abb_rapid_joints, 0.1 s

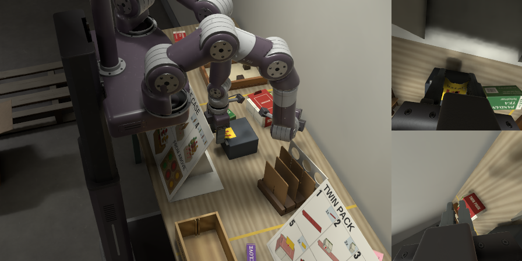R joints 12 57 47 71 117 56 -85, 519 -114 167, 56 64 -52, -34 -40 -85, 12. L joints -47 52 46 83 8 -1 -138, 269 -35 82, 0 0 -100, -4 100 0, 44. Torso joints 954. Base. Camera -158 -1161 1316, 21 67 -71, 95 -30 0
T_ROB_R: MoveAbsJ [11.5,57.2,46.9,70.7,116.9,56.2,-85.1], vmax, fine, tool0;
T_ROB_R: g_MoveTo 11.6;
T_ROB_L: MoveAbsJ [-47.2,52.1,46.3,83.1,7.9,-1.4,-138.2], vmax, fine, tool0;
T_ROB_L: g_MoveTo 43.9;
Set_torso [954.2];
Set_base [0.0,0.0,0.0];

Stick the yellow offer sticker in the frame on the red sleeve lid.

T_ROB_R: MoveAbsJ [11.4,56.6,46.9,71.3,117.0,56.2,-85.2], vmax, fine, tool0;
T_ROB_L: MoveAbsJ [-45.7,42.9,60.1,72.5,15.0,6.0,-146.8], vmax, fine, tool0;
Set_torso [951.5];
